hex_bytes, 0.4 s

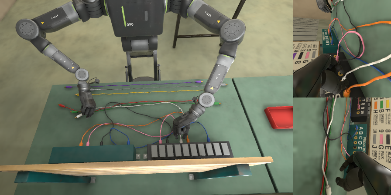R -369 771 338, -46 69 -56, 76 -1 -65, 9, tips 15 30 125, 16 63 125, 7 44 75, -10 40 66, -21 39 60. L 146 748 203, -1 69 -72, 100 2 0, 9, tips 15 -30 124, 15 -64 126, 7 -43 74, -9 -41 66, -21 -39 59. Base. Camera 809, -3 87 50, 100 3 0

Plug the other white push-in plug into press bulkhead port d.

7D780083C7AA8167BBE86800800800800800800800800800800800800800800800800800800800800800E7B800800800800800800800800800800800800800800800800800800
